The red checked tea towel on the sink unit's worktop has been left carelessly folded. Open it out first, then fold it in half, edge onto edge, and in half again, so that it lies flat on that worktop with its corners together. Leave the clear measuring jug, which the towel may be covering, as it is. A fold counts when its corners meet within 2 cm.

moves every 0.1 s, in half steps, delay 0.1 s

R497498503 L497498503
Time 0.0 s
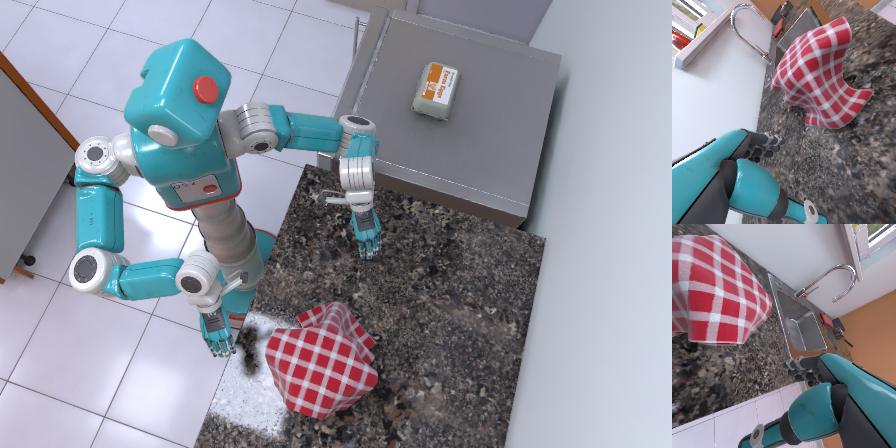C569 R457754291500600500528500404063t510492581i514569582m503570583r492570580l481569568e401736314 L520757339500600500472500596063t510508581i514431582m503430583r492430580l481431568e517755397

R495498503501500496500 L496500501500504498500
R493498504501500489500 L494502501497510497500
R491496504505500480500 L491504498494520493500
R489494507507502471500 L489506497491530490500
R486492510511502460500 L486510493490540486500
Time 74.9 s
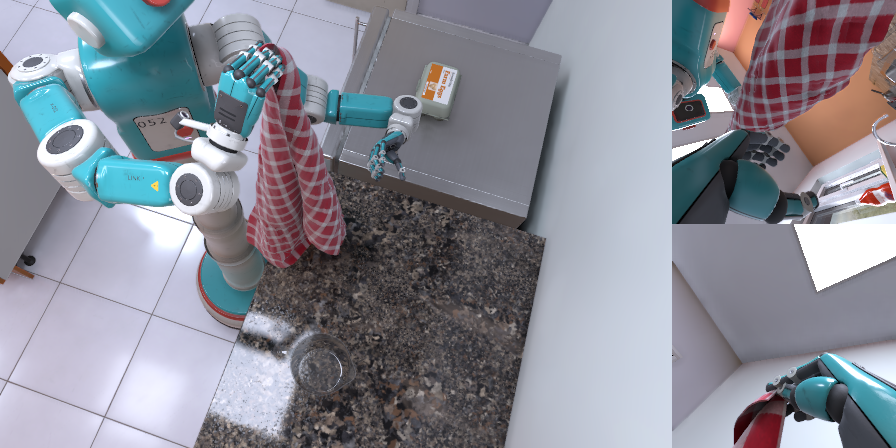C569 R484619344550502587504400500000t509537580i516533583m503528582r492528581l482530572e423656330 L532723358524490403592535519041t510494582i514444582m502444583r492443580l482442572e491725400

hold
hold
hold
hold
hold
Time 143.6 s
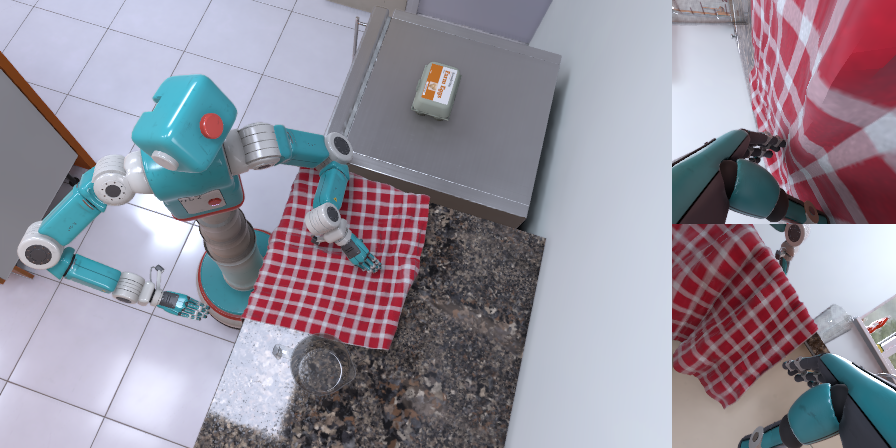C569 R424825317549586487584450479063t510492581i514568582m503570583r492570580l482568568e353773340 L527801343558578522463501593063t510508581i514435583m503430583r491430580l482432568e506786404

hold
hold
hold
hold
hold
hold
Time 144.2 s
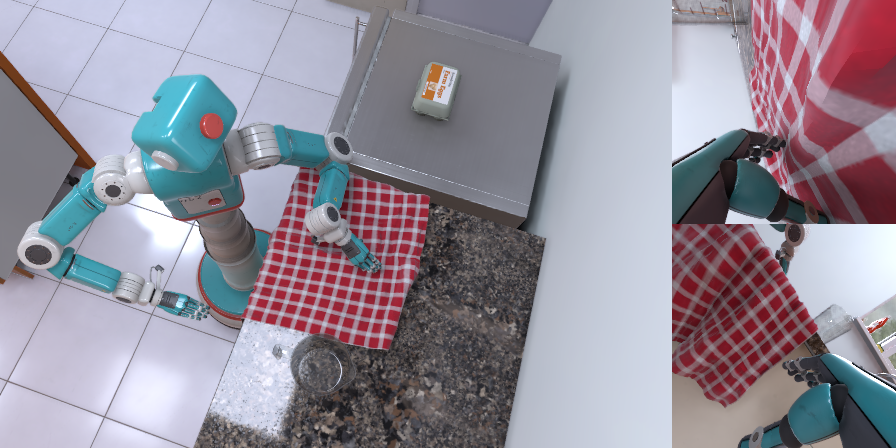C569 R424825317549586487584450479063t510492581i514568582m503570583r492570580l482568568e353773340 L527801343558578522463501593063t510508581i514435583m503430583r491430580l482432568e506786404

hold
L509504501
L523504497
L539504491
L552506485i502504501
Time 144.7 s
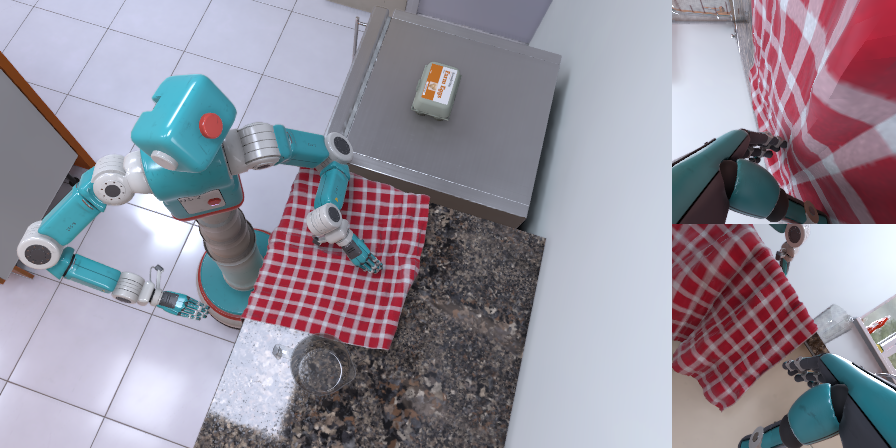C569 R424825317549586487584449479063t510492581i514568582m503570583r492570580l482568568e353773340 L530800343558578522464501593063t510508581i514439584m503430583r491430580l482432568e507786403

L559506485i502503501
L560506484i502500501
L560506484503498501500i502497500
L560506484i502492499
L560506484i502489499
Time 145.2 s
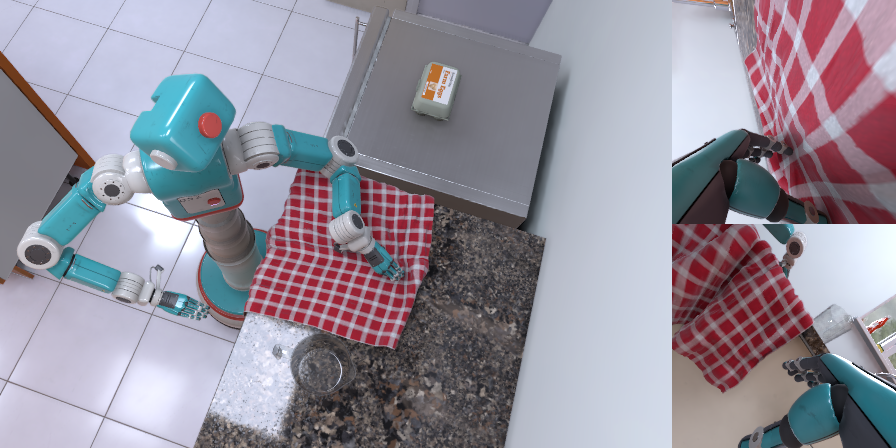C569 R424825317549586487584450479063t510492581i514568582m503570583r492570580l482568568e353773339 L543800338558579522463500593058t510508581i514448585m503430583r491430580l482432568e511783397

L560504482
L558504483i502490499
L556504484i502490498
L556504484502500499500i502492498
L556502484i502493498
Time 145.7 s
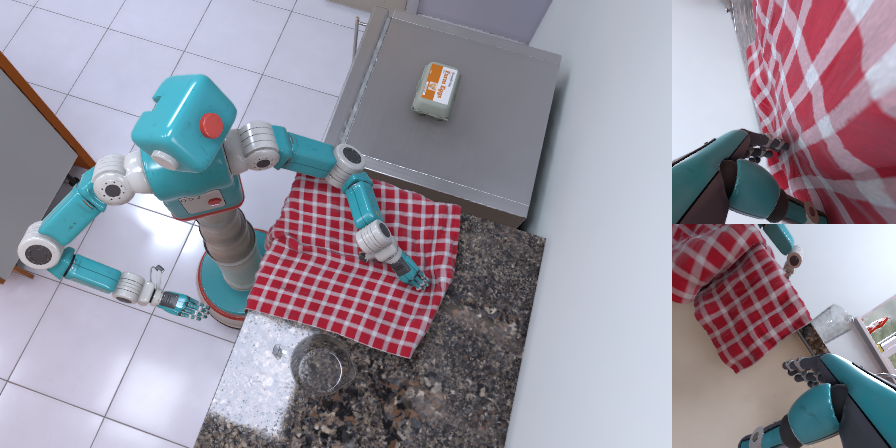C569 R424825317549586487584450479063t510492581i514568582m503570583r492570580l482568568e353773339 L556800333557579523463500593063t510508581i514438584m503430583r491430580l482432568e513780392

L556502484501500497500i501495499
L555502482501500497500i501498499
L555502482501500497500
L555502482501500497500i501502500
L548502485i500502501
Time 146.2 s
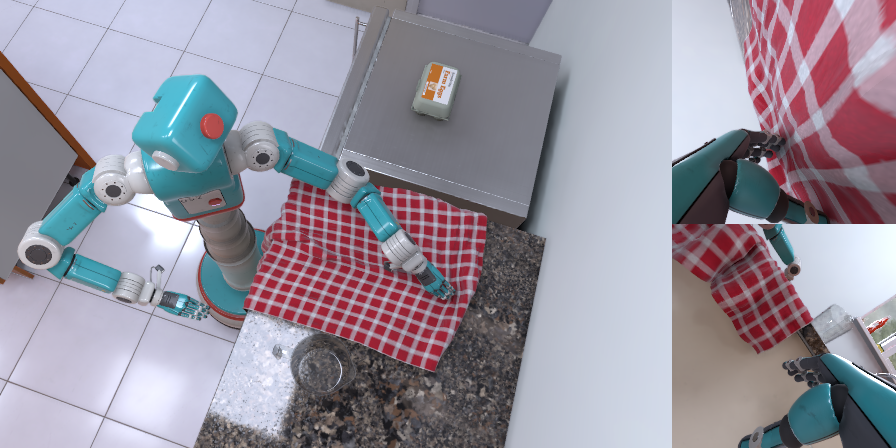C569 R424825317549586487584450479063t510492581i514568582m503570583r492570580l482568568e353773340 L572801327559577523463500593063t510508581i514433582m503430583r491430580l482432568e515776378

L537502489i500504502
L524502495502500499500
Li501503501
hold
hold
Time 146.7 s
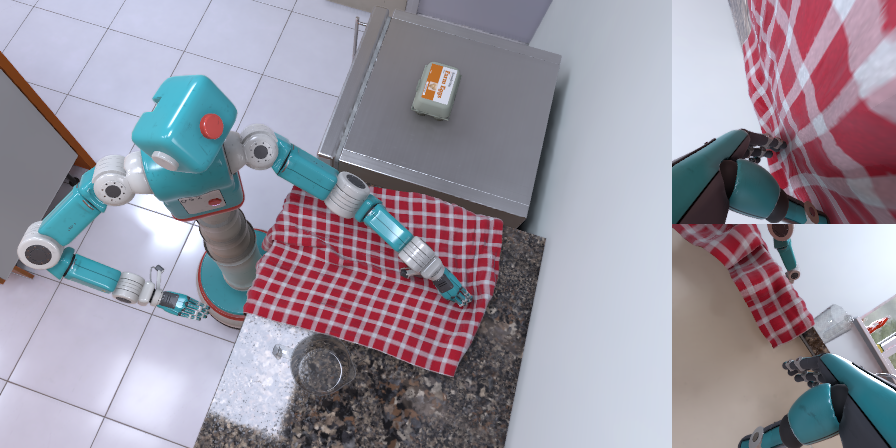C569 R424825317549586487584450479063t510492581i514568582m503570583r492570580l482568568e353773340 L578801324560577524463500593063t510508581i513436583m503430583r491430580l482432568e514772370

Li502501500
hold
hold
Li503501500
Li503502501
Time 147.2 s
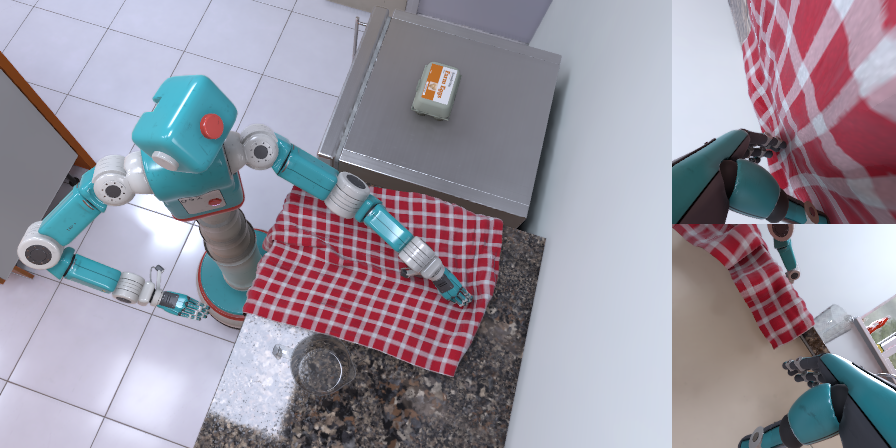C569 R424825317549586487584450479063t510492581i514568582m503570583r492570580l482568568e353773340 L579801325560577524463500593063t510508581i513436583m503430583r491430580l482432568e514772370

hold
hold
hold
hold
Li503502500
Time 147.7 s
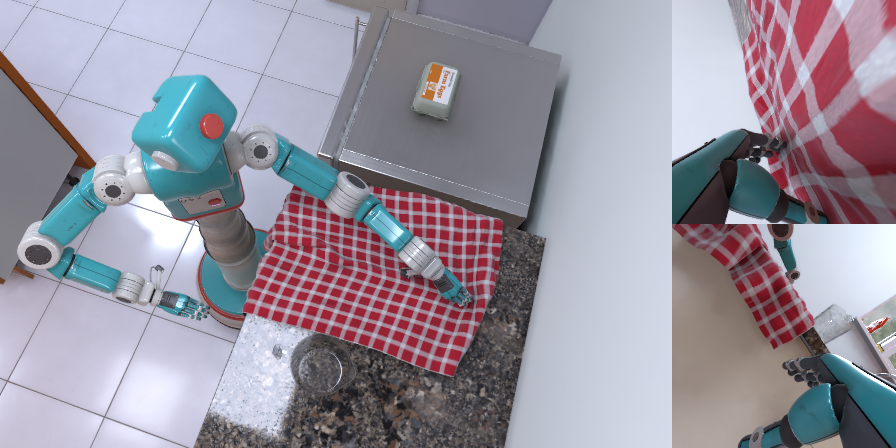C569 R424825317549586487584450479063t510492581i514568582m503570583r492570580l482568568e353773340 L579800325560577524463500593063t510508581i513436584m503430583r491430580l482432568e514772370

hold
Li503501500
hold
Li503502501
hold
Li503503501
hold
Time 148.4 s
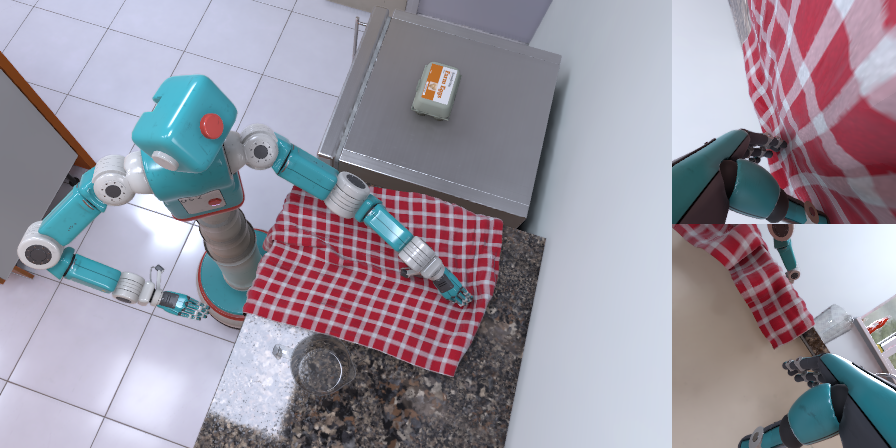C569 R424825317549586487584450479063t510492581i514568582m503570583r492570580l482568568e353773340 L579800325560577524463500593063t510508581i513436583m503430583r491430580l482432568e514772370

E507490
Li503502500 E517472
E525458
E523462
hold
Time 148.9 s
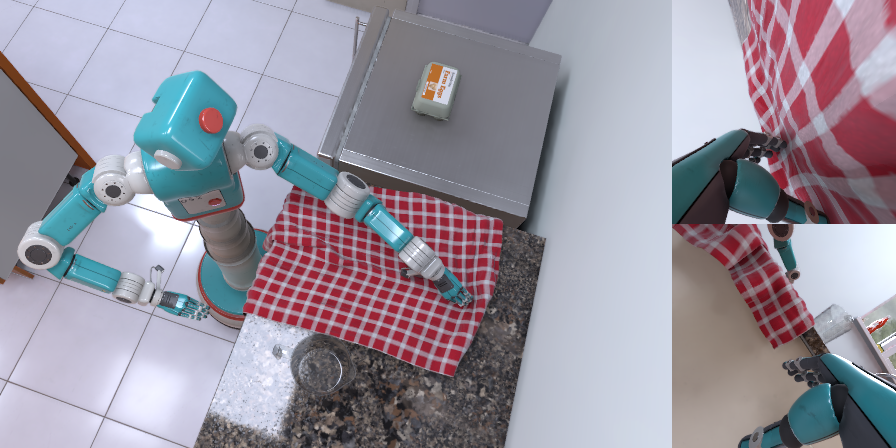C569 R424825317549586487584450479063t510492581i514568582m503570583r492570580l482568568e353773340 L579801325560577524463500593063t510508581i513436583m503430583r491430580l482432568e514772370

hold
Li503503501
hold
Li503504501
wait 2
R503490503499500502500 L497498505i503504501
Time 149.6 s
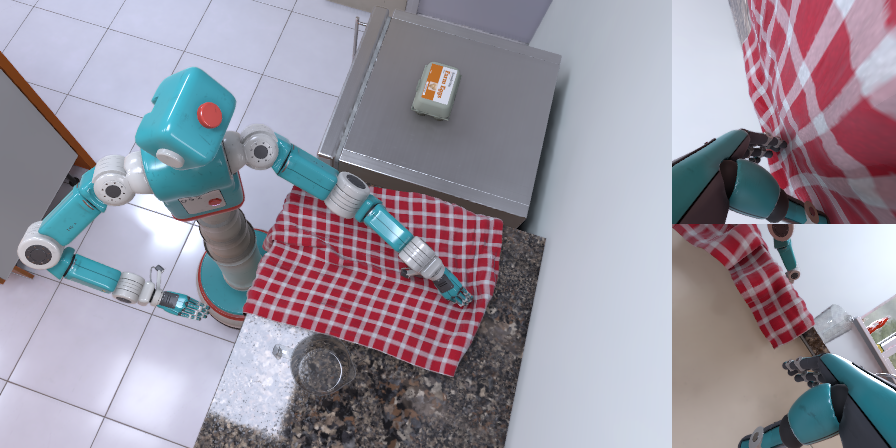C569 R424825317549586487584450479063t510492581i514568582m503570583r492570580l482568568e353773340 L579800324560577524463500593063t510508581i513436583m503430583r491430580l482432568e514772370

R507476502499500504500 L496492507
R513452502500500508500 L493482510i503504501
R520428503501498510500 L489470512
R524412504502498514500 L487462512500498500500i499494499
R528404502502498516500 L485458515i497491498
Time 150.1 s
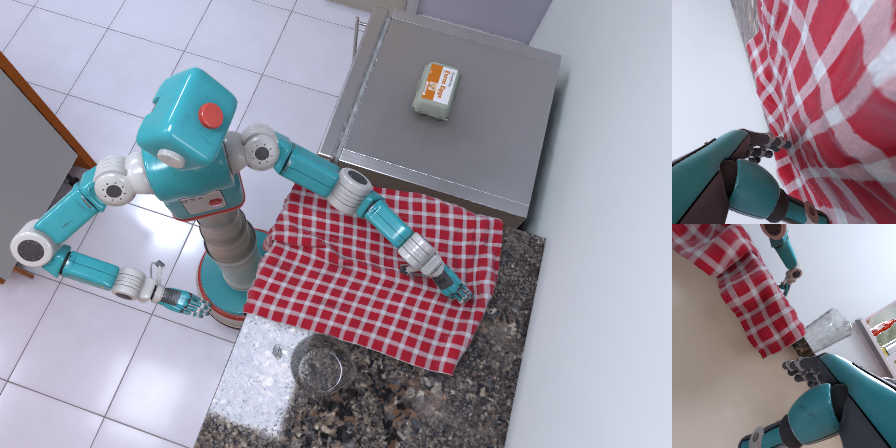C569 R428812317542590488588457479063t510492581i514568582m503570583r492570580l482568568e351768339 L577795326559577524463499593063t510508581i517439584m503430583r491430580l482432568e516772374

R537402504501498518500 L486458525496492507500i497491498
R547406503499498519500 L487460541489486513500
R557414504500500521500 L490466559481476522500
R566422506498500523500 L492470573475468530500
R574434506499502525500 L491476586473462535500
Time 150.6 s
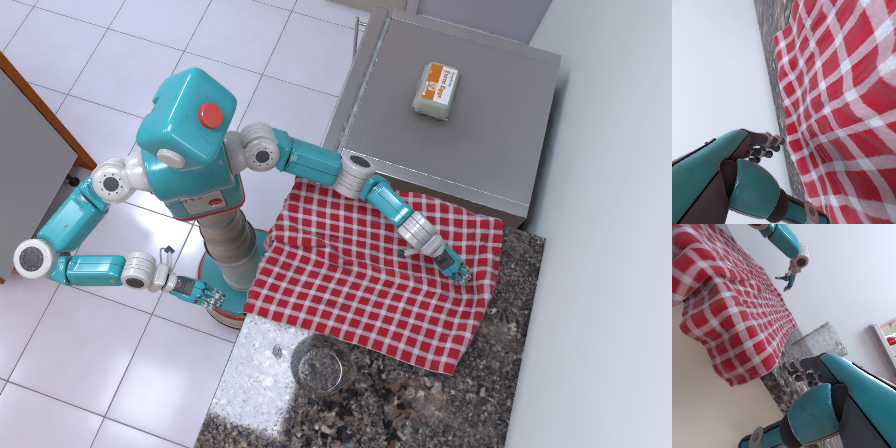C569 R441788318525596488594473480063t510492581i514568582m503570583r492570580l482568568e362767326 L574786338543587523448503585063t510508581i514431582m503430583r491430580l482432568e518770385

R582446504496502524500e625476427 L491480592469458538500
R590466501498502521500 L487486593469458538500
R597486497498504521500 L485492594469460536500
R595504496499504519500 L482500588471462531500
R590518495498502515500 L481504578472466527500
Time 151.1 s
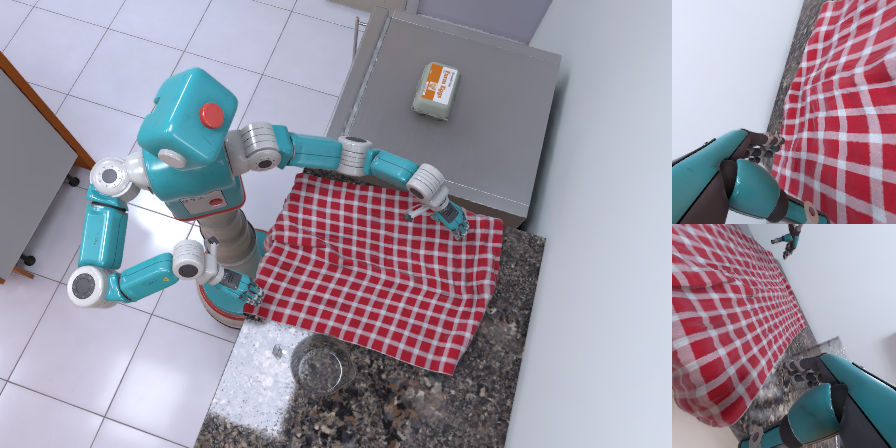C569 R465781317504599487597493478063t510492581i514568582m503570583r492570580l482568568e395761314 L571785360507600506420502560063t510508581i514431582m503430583r491430580l482432568e516774397

R571522494499502511500 L482504561479474521500
R551516496498502507500 L488504545485482515500
R527510499 L491502526492490509500
R508504500 L493500512
L495498504500498500500
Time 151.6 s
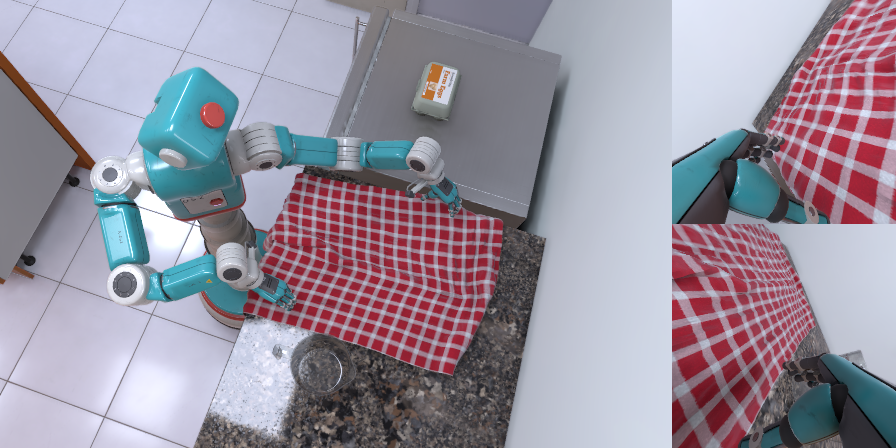C569 R477785316498599486597498477063t510492581i514568582m503570583r492570580l482568568e408761315 L568786370494600494412498548063t510508581i514431582m503430583r491430580l482432568e514778399

hold
L498498501500500500500
hold
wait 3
L494496502
R494498502 L494496500
